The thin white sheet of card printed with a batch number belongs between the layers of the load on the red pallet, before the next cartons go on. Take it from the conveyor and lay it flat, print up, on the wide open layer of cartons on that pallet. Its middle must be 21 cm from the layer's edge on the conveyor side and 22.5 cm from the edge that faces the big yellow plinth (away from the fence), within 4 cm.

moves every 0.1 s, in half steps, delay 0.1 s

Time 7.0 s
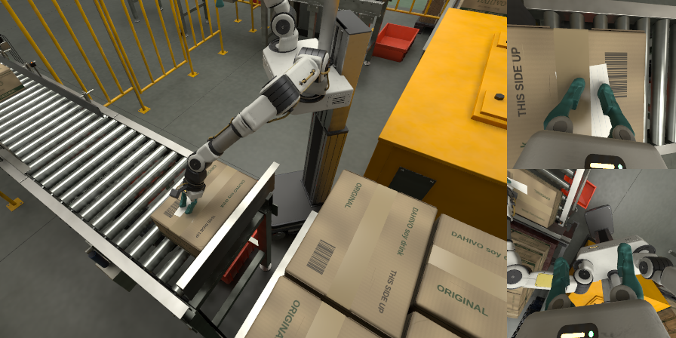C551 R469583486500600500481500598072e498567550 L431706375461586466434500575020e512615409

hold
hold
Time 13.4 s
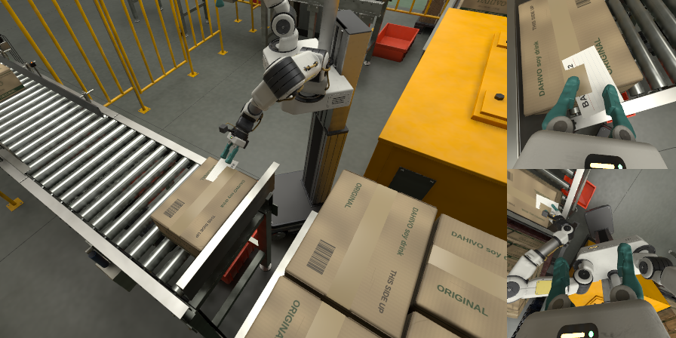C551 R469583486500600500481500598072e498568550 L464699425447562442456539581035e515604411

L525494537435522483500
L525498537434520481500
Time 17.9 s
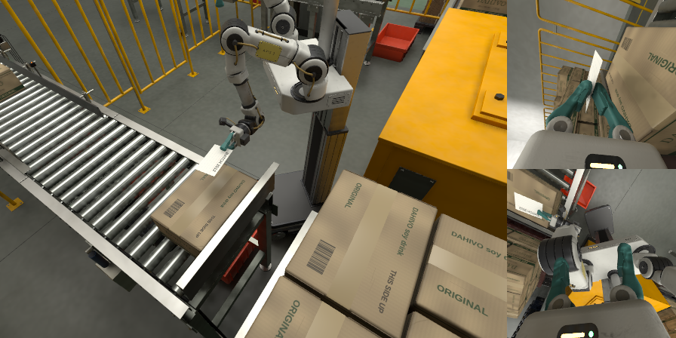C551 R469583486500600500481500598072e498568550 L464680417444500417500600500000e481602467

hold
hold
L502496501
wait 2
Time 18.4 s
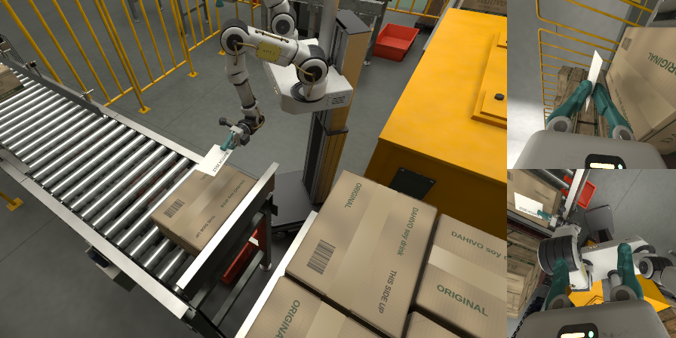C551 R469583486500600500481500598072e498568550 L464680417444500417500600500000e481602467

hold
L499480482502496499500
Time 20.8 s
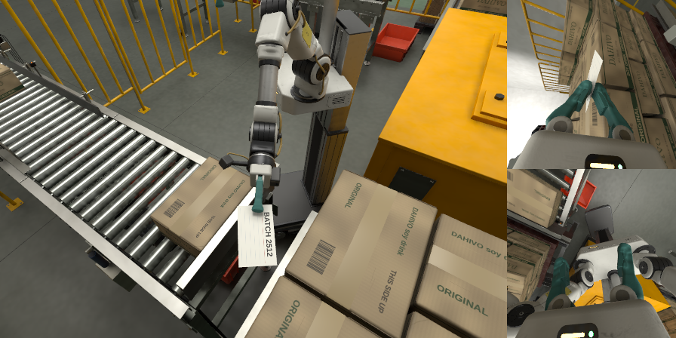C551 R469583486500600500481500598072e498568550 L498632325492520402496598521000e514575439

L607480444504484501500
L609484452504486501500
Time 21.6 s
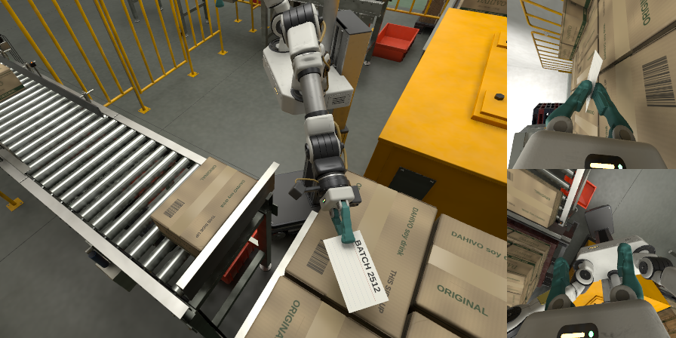C551 R469583486500600500481500598072e498567550 L541628305513527405491596526000e526579425

L600536494504486499500
L575546499502488499500
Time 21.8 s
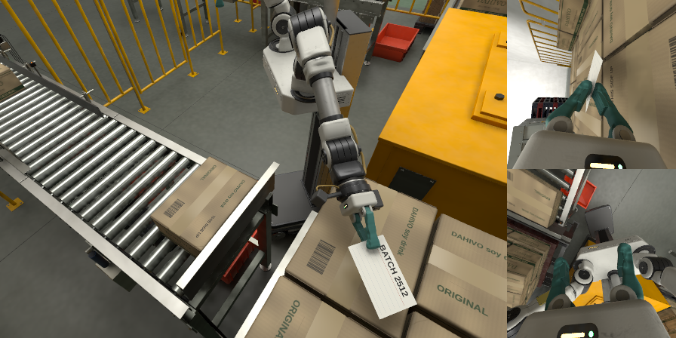C551 R469583486500600500481500598072e498567550 L550629304517528406490596527000e530580422

L552548502502490499500
L526540503502492499500
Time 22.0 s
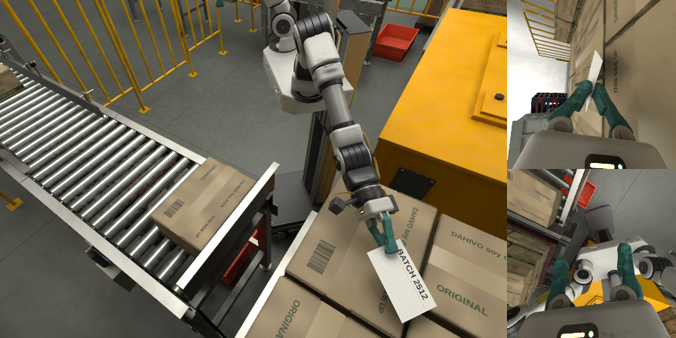C551 R469583486500600500481500598072e498567550 L561635303522530407489595528000e533583419

L511528503
L504516505
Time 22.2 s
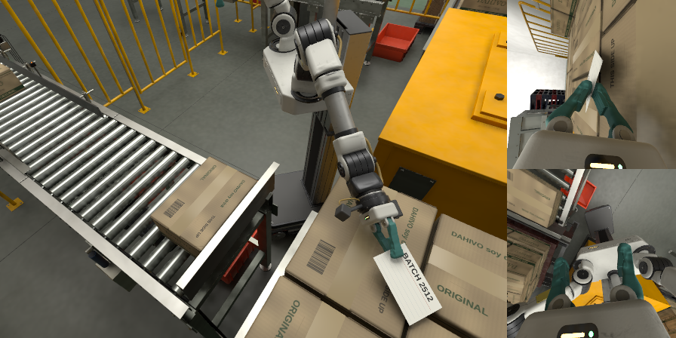C551 R469583486500600500481500598072e498567550 L564639303525530408488595528000e533585417

L502504506500498500500
L501498504
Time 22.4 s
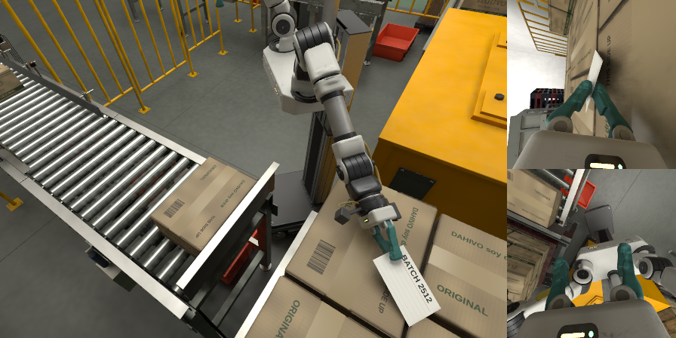C551 R469583486500600500481500598072e498567550 L565641303525530408488595528000e533586416

hold
hold
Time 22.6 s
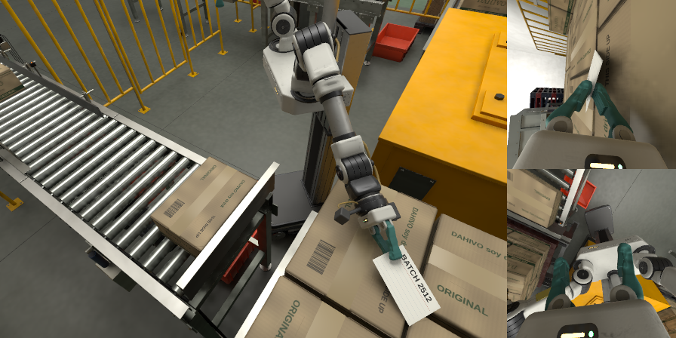C551 R469583486500600500481500598072e498567550 L565641303526530408488595528000e532586416

L501498502500500500520
hold
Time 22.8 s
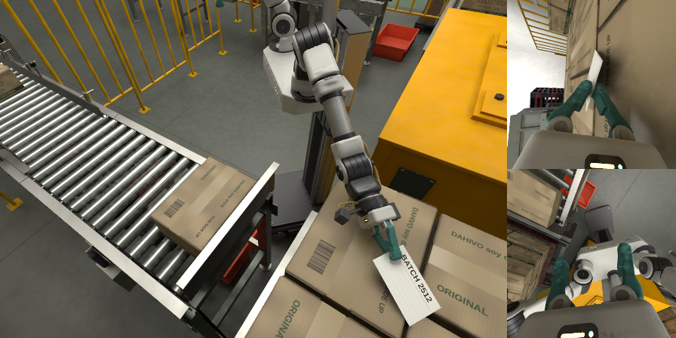C551 R469583486500600500481500598072e498567550 L565641303526530408488595528000e532586416

L501498504
hold
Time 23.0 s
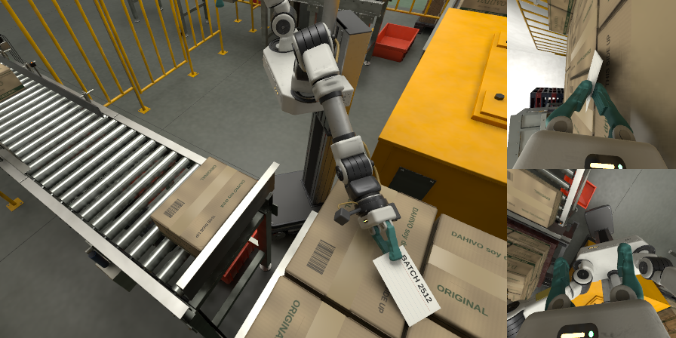C551 R469583486500600500481500598072e498567550 L564641303526531408488595528002e532586416

hold
hold
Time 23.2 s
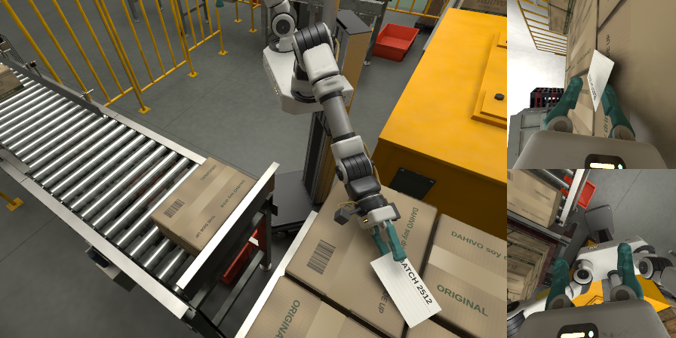C551 R469583486500600500481500598072e498567550 L565641303526531408488595528026e532586416

L501500504507500504500
L498502509522500510500
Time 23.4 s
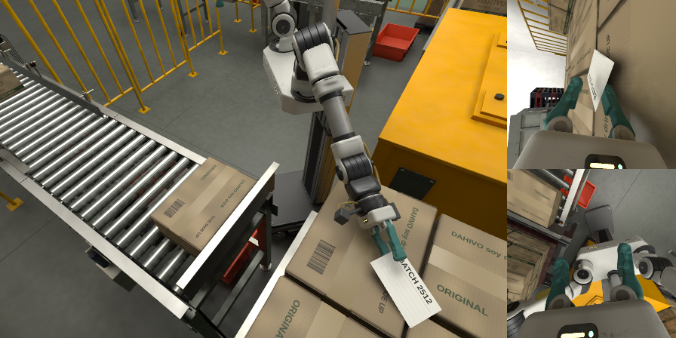C551 R469583486500600500481500598072e498567550 L565641303526531409488595529026e532586416

L498504515531500514500
L497504518536500517500
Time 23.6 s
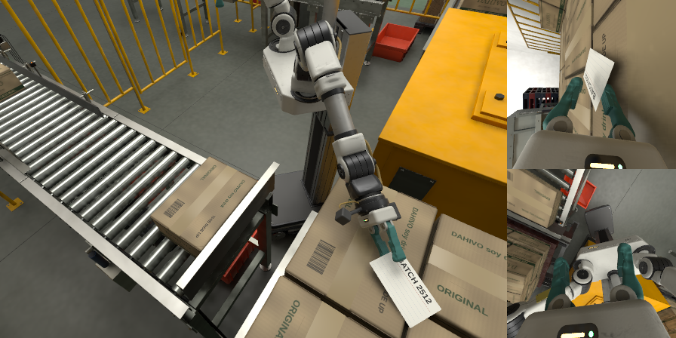C551 R469583486500600500481500598072e498567550 L564642304525540412484592537026e533585417

L497504518538500516500
L494502516538500516500
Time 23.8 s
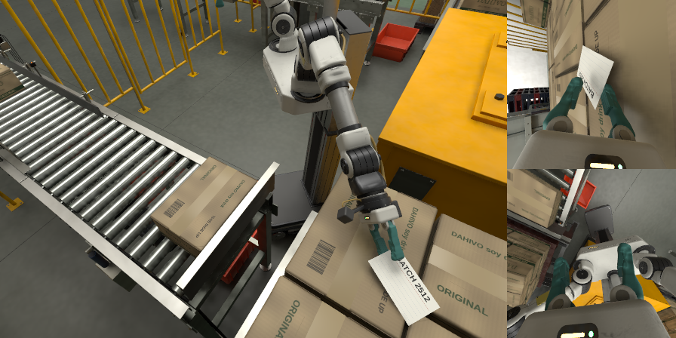C551 R469583486500600500481500598072e498567550 L564643305523549416481587545026e536584418

L492500523531502512500
L487494535517502508500
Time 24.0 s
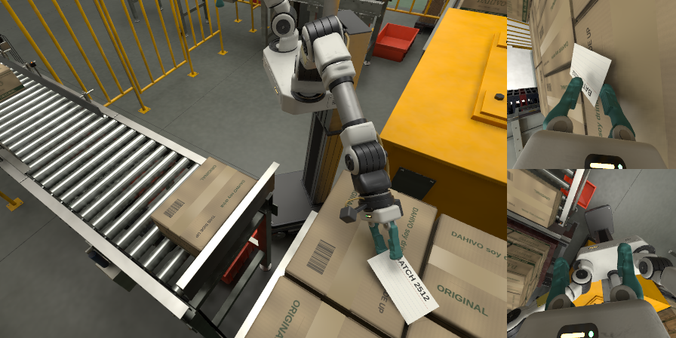C551 R469583486500600500481500598072e498567550 L563643307519563424475578558026e538583418

L483478549505500503534e498466536
L474456562
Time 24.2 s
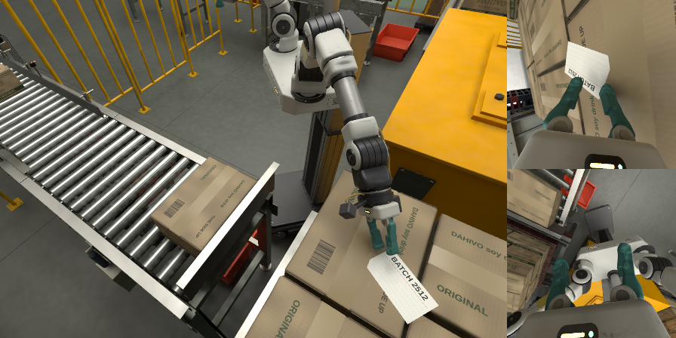C551 R469583485500600500481500598072e498567550 L562643310517566427474574562026e539581420

L475432563
L479420556
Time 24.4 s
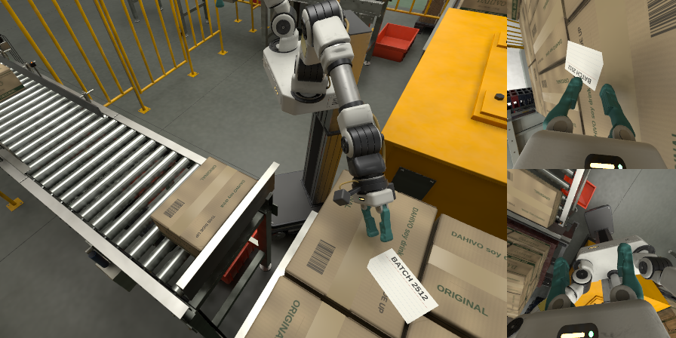C551 R469583486500600500481500598072e498568550 L559638316518566427474575561034e538577425

L484420544
L490434530
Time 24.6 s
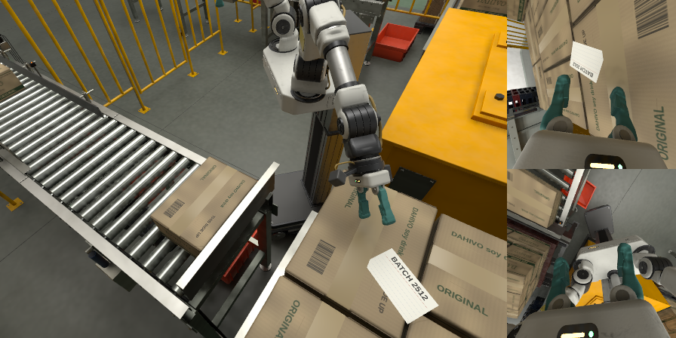C551 R469583486500600500481500598072e498568550 L557630322518566427474575561060e536572432

L495454518
L498476509
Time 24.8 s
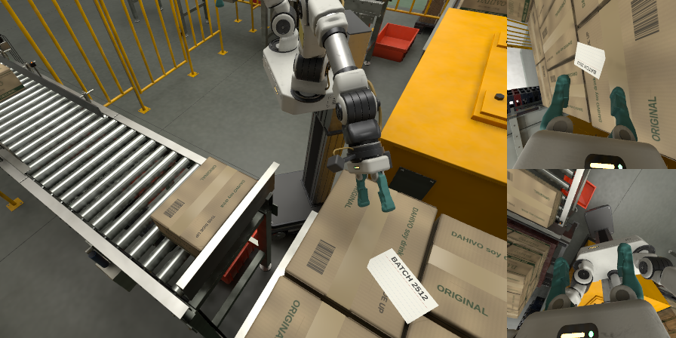C551 R469583486500600500481500598072e498568550 L556624324518566427474574562060e536569436

hold
hold
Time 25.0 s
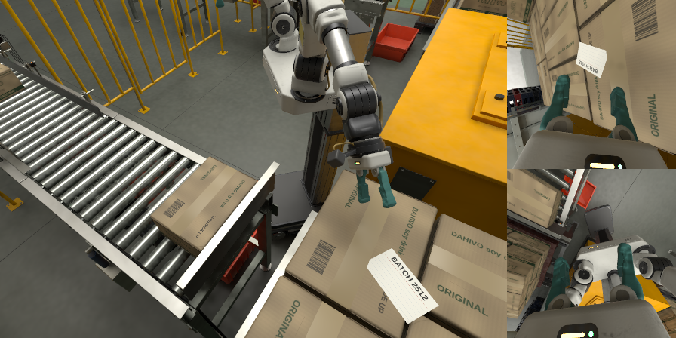C551 R469583486500600500481500598072e498568550 L556622324518566427474574562060e536569438

hold
hold
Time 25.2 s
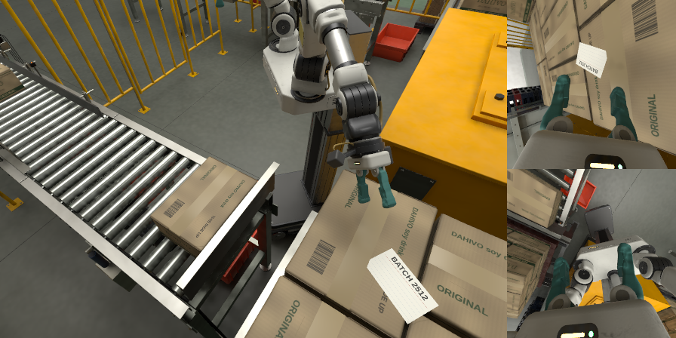C551 R469583486500600500481500598072e498568550 L555622324518566427474574562060e536569438

hold
L501496504
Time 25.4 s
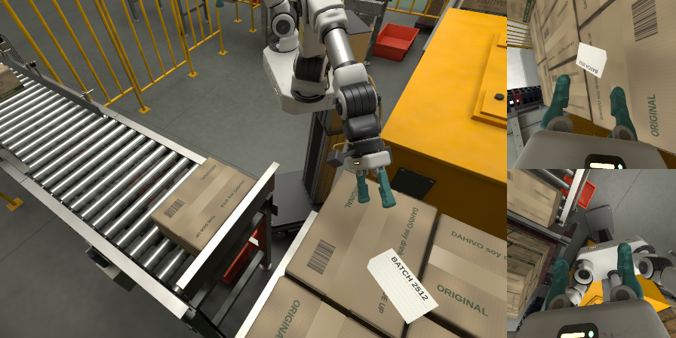C551 R469583486500600500481500598072e498568550 L555622324518566427474574562060e536569438

hold
hold
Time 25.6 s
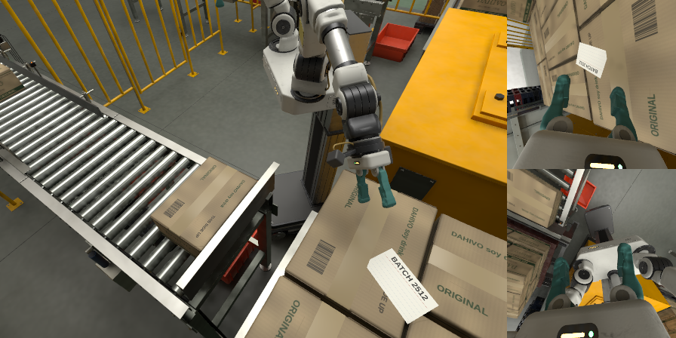C551 R469583486500600500481500598072e498568550 L555622324518566427474574562060e536569438

hold
hold
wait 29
done
